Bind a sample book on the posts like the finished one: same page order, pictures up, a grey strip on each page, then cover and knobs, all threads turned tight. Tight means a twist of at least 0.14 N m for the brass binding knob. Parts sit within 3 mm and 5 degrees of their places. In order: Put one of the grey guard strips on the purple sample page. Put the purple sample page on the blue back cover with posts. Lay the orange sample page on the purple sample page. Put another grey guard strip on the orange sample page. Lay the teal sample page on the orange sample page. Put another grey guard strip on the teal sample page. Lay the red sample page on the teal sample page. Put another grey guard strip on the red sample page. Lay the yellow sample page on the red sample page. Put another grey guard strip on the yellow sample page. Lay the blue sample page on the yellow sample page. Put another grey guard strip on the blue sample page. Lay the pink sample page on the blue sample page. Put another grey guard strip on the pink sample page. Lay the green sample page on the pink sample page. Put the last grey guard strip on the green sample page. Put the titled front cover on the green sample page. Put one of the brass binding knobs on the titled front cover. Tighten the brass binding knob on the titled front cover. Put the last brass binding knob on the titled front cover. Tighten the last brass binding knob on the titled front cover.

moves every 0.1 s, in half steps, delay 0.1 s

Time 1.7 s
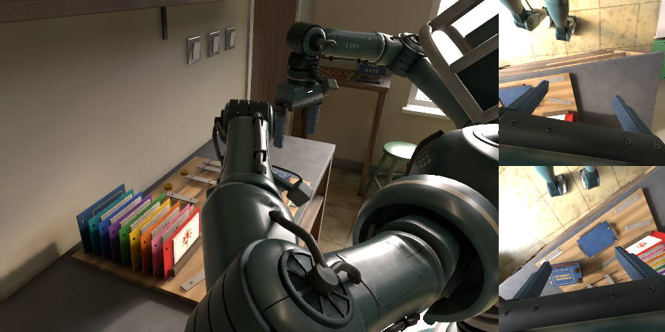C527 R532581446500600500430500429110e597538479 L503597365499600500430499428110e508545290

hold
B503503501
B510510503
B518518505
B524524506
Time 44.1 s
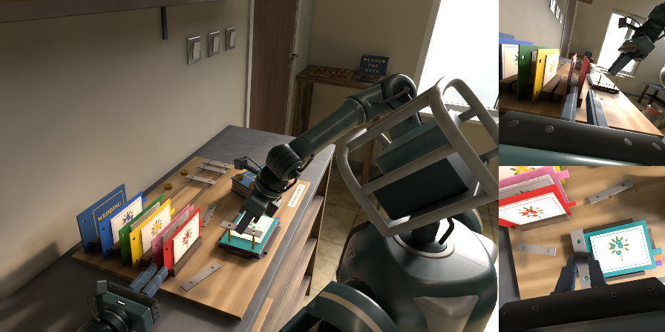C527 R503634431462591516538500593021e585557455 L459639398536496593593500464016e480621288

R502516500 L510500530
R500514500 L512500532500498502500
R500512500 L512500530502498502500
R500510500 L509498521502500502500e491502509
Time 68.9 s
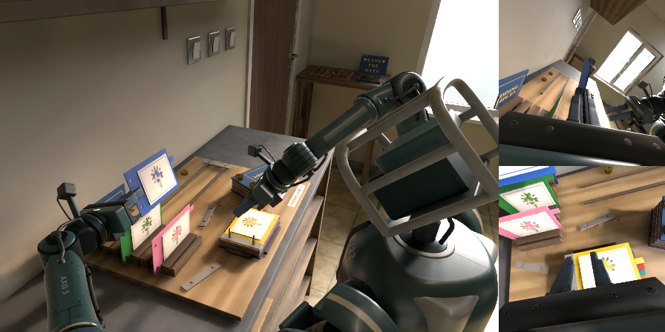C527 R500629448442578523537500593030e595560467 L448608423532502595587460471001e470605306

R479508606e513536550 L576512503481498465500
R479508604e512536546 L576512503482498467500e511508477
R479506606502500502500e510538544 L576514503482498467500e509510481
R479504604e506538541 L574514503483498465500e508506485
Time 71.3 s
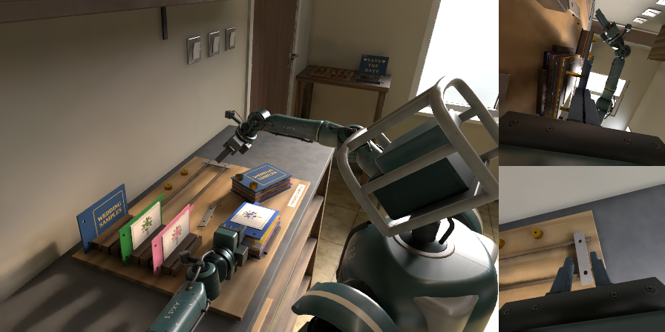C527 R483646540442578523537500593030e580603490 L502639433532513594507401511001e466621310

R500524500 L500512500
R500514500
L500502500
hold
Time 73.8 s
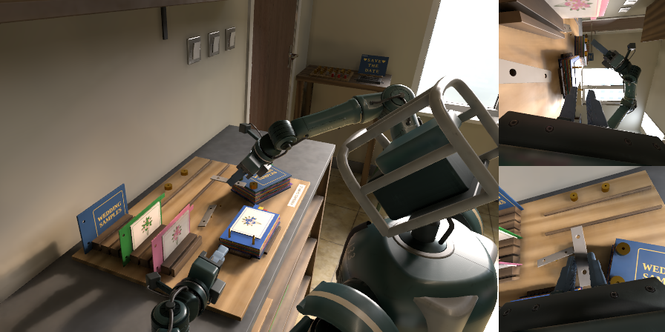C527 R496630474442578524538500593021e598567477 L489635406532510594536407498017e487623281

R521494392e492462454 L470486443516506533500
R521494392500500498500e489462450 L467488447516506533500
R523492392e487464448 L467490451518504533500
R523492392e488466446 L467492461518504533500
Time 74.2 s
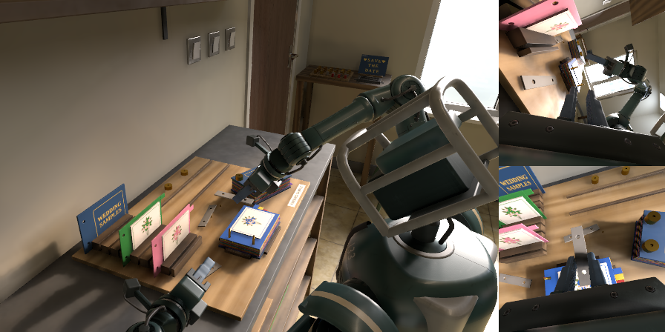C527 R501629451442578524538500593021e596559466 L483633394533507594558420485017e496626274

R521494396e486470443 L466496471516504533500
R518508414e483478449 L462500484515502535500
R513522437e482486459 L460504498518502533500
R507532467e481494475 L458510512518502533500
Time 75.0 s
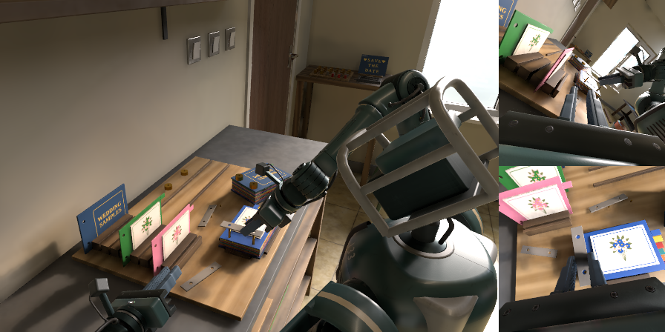C527 R505634430442578524538500593021e591554453 L466635393534501594586461469017e490626279

L456512522518500533500
L456514524518500533500
L458514522518502531500
L467510518513502524500
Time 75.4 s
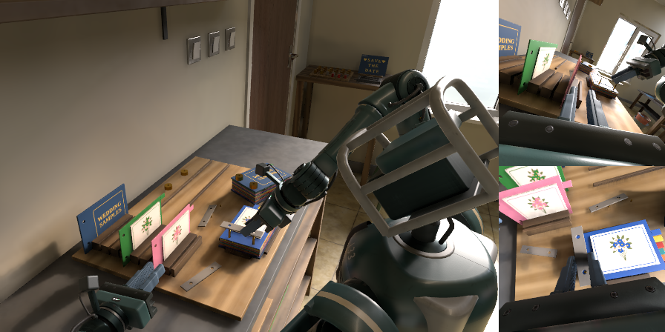C527 R505635430442578524538500593021e590554453 L457638398536498593593488464017e481621287

L478506513510500518500
L491502507
hold
hold
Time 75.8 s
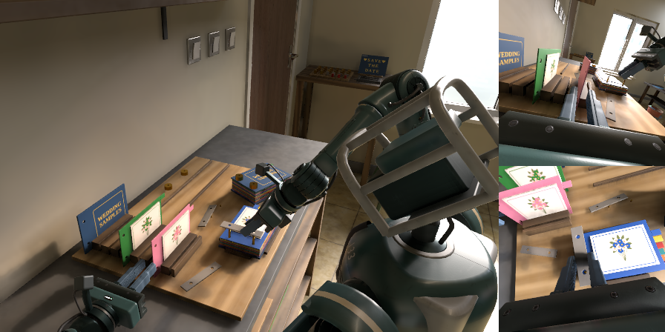C527 R505634430442578524538500593021e590554453 L453639401536496593593499464017e476619293

hold
R500506500 L503500508500500502500
R500510500 L508500517
R500514500 L510500528500498502500
R500516500 L512500532502498502500
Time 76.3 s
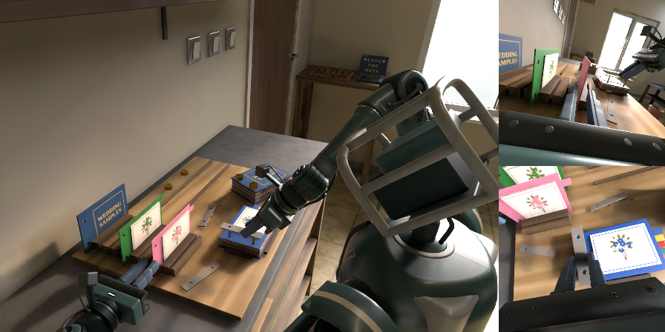C527 R505636430442578524538500593021e589554453 L454639404536497593593501464017e475619294

R500514500 L512500528
R500510500 L509500521500500502500
L504500513
hold
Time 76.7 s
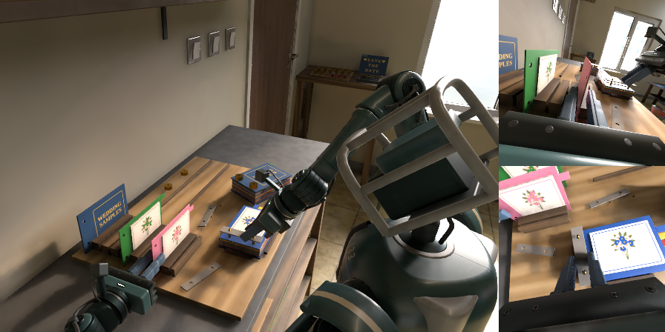C527 R505639430442578524538500593021e588554452 L456639409536497593593502464017e473618297

hold
R500500500 L500500498500500500483
hold
L500500500
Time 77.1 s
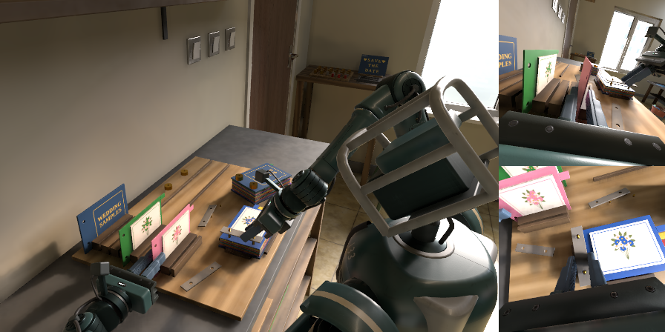C527 R505639430442578524538500593021e588554452 L456639409536497593593502464011e473618297

hold
hold
hold
R500506500
R500514500
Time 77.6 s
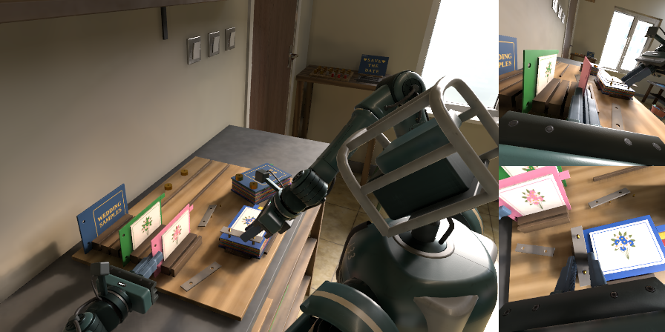C527 R505639430442578524538500593021e588554452 L456639409536497593593502464001e473618297

R500516500
R500514500 L500496500
R502510500 L500480500
R502504500500498500510 L500458500
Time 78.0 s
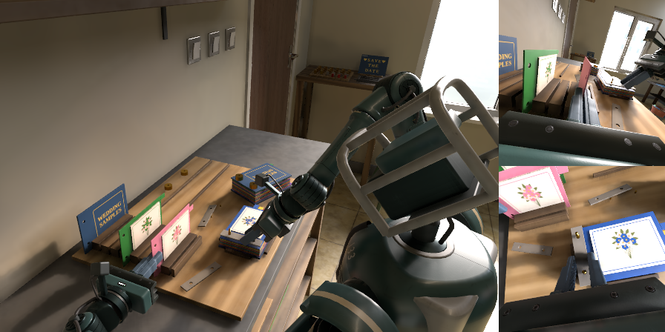C527 R505642430442578524538500593021e586555452 L456638409536497593593502464001e474618296

R500500500500498500505 L504428501498500498500
L510412503495500493500
R500500500 L523434509490498482500
R500498500 L538472514486498472500
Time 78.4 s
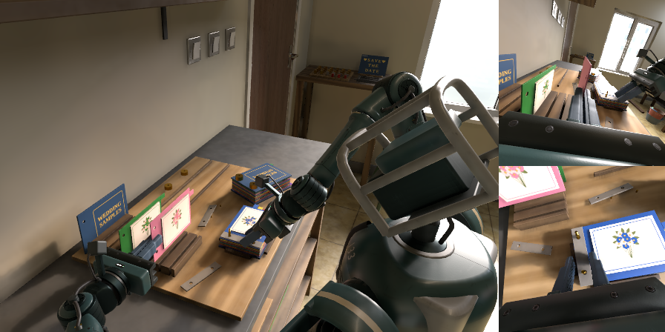C527 R505642430442578523537500593026e586555452 L457623410535498594594498465001e476616294

R500480500 L542494514484498467500
R500458502500502500504 L542502516485496465500
R502432514500502498500e542492518 L544506516483496465500
R503420533499500496500e552498534 L544508516482498467500
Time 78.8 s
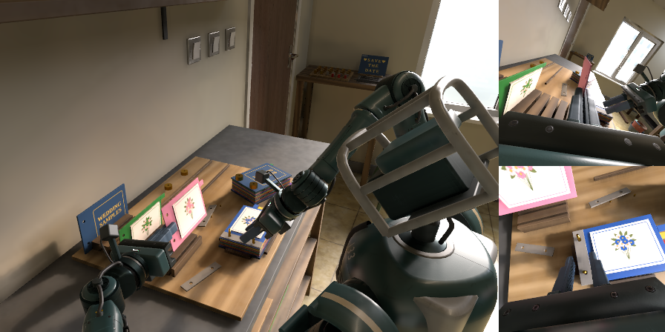C527 R505638430442578524537500593028e589554453 L465621413533500594591474468001e477617292

R509440562497498493500 L542506516482498467500
R514472589495500489500 L544506516482498467500
R516494603496500487500 L544506516482498467500
R515502605496500487500 L542506516482498467500
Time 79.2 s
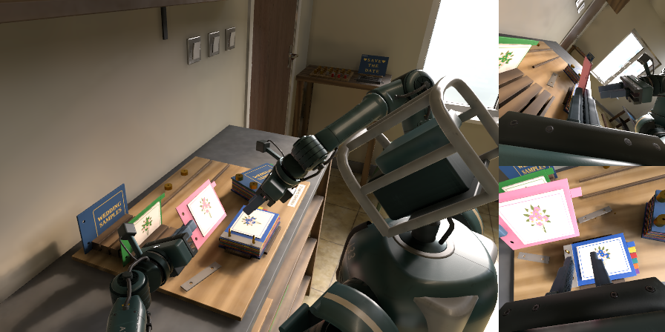C527 R508625446447582521537500593030e602559468 L476623417532504595580445476001e477616292

R515504605496500487500 L542506514482498467500
R517504607496500487500 L544506514482498467500
R517504606495500489500e527534540 L544506516484496467500
R516504599495500489500 L544506516482496467500
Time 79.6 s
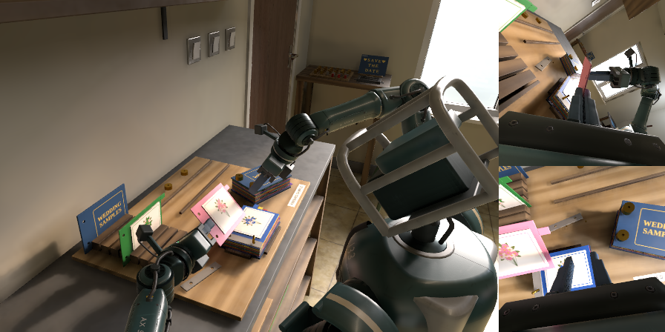C527 R511626466454587518537500593030e607566478 L484624420531508595566427484001e476615294

R511502576497500492500 L542508514482498467500
R508502554499500494500 L542506514482498467500
R504500527501500496500 L540508516485498465500
L540510518485498465500
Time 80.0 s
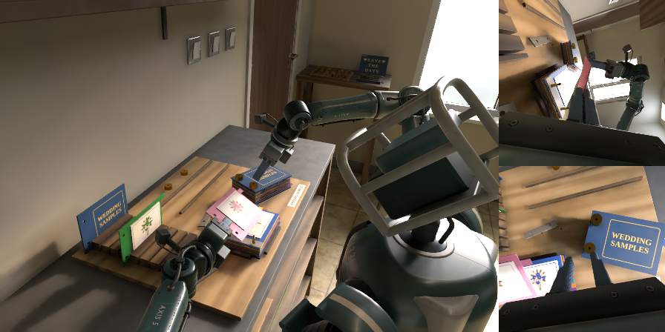C527 R514627483460591515537501593030e610572484 L494626424532512594546411496001e474610298

L531516521487496466500
L525520526489496466500
L514526528491496466500
L506530529494494469500
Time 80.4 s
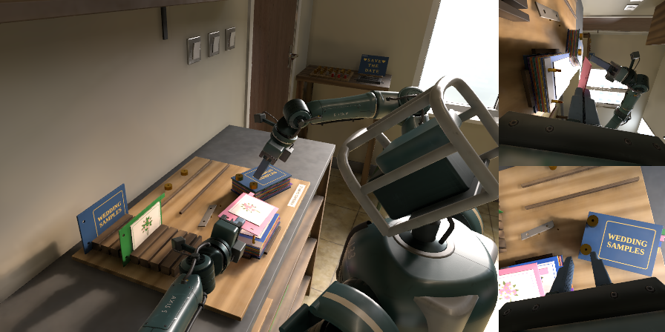C527 R514627484461591515537500593030e610572484 L501629429533513594521402506001e470611304

L501534520499496482500
L501532508499498492500
L500520500500500498500
hold
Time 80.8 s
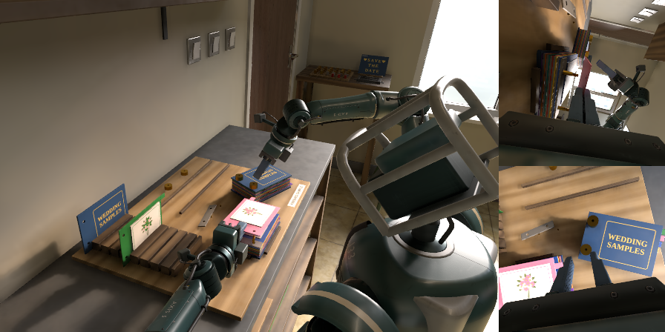C527 R514627484461591515537500593030e610572484 L502636433532511594505401510001e467621309

L498500500
hold
L500500500
L500506500
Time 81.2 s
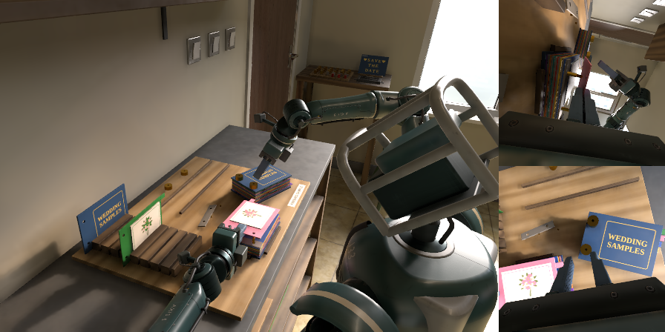C527 R514627484461591515537500593030e610572484 L502637433532511594506401509001e467621309

L500512502
L500514502
L500510500
L500506500
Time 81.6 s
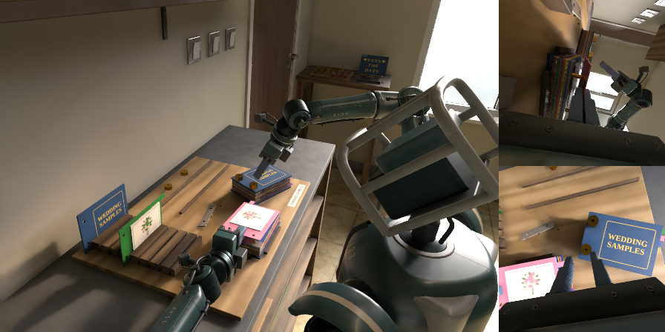C527 R514627484461591515537500593030e610572484 L502639433532511594506401510001e467624309

hold
hold
hold
R492490497500498498540 L500500498500500500510
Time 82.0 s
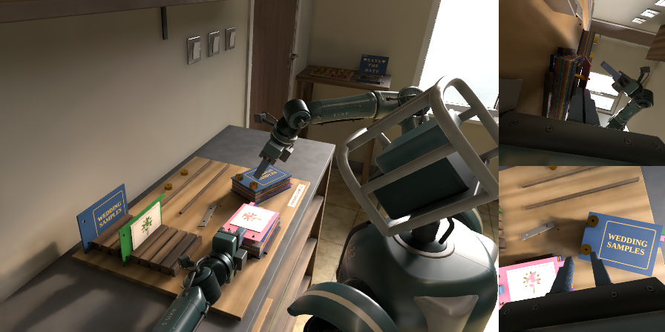C527 R514627484461591515537500593030e610572484 L502640433532511594506401510001e467624309

R481482491498498498540
R457500478497494493540
R436526467495492489540
R425540461496490485540 L493498489
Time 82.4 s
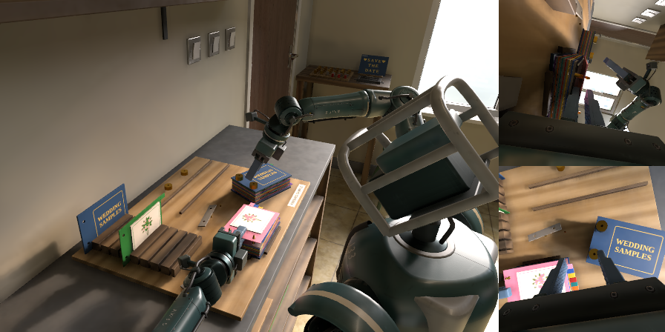C527 R508626481464592513534500594057e604571483 L502640433532511594506401510011e467624309

R423540459496490487540 L491496477
R423540459496488487539e402524468 L489496466
R425540461498488488500 L486496460500500500505
R427540461498490488500 L477492446503500508500
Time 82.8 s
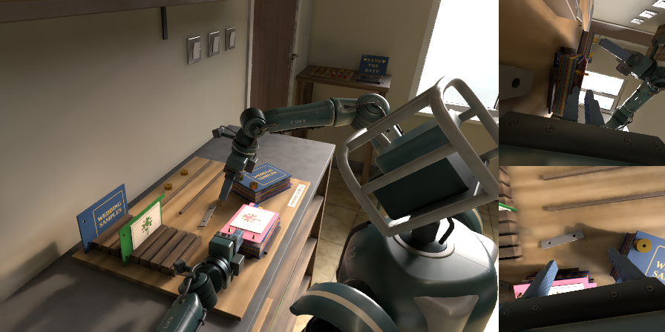C527 R489636471475597507525500597098e577577475 L499639426532511594506401510012e471621301

R430540464495492489500 L471490433508502517500
R453538475497494493500 L469488435511504524500
R477534489 L470490441512504530500
R494518499500498500500 L470490443513504534500
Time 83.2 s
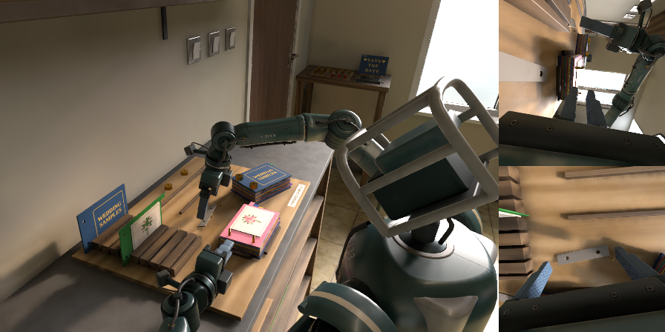C527 R478644466480598504520501598110e564585469 L493637412532510594523403502016e482622286

L468488443515504535500
L467488445515504535500
R500500500 L469488445515504535500e547528466
L469488447515506535500e540526471
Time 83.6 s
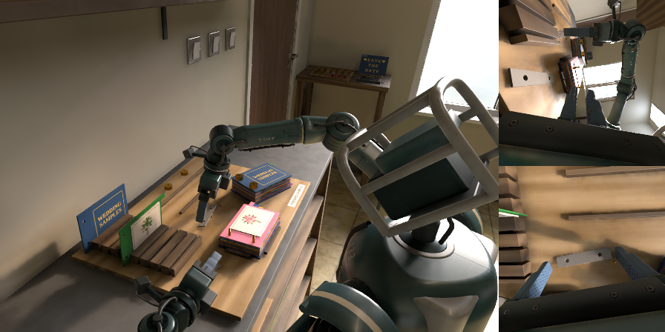C527 R478645466480598503520501598110e563586469 L486634399532508594548413491016e493626277

L465490451516506533500e531520480
L459494464516504533500
L455496477516502533500
L447500492516502533500
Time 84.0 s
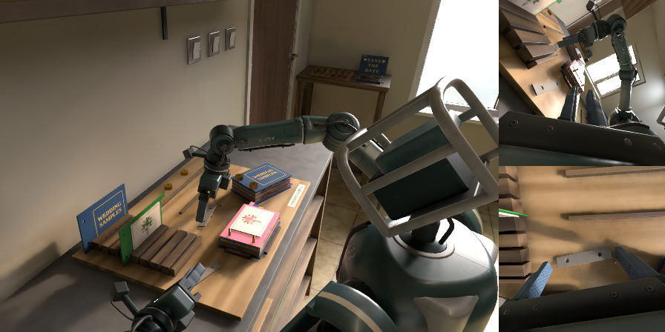C527 R478645466480598503520501598110e563586469 L477633391533506594568429480016e497629274

L438504507518502533500
L430508522518502533500
L427512530518502533500
L424514536518500533500
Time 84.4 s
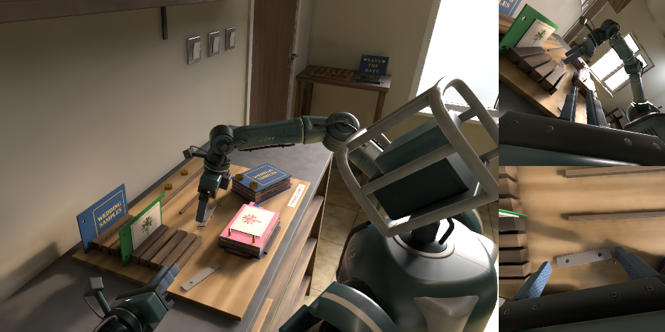C527 R478645466480598503520501598110e563586469 L465634393534503594581448472016e490627279

L424514538518500533500
L426514538518500533500
L426512536518500533500e448482567
L424512536518500533500
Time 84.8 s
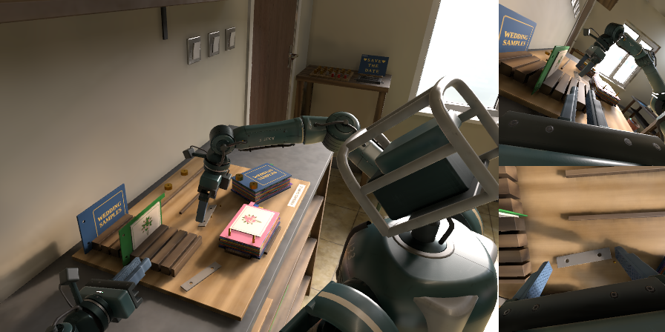C527 R478645466480598503520500598110e563586469 L446637402535499594591477465016e474618296

L428514534518500531500
L443510528514500526500
L461506519510500518500
L480502509
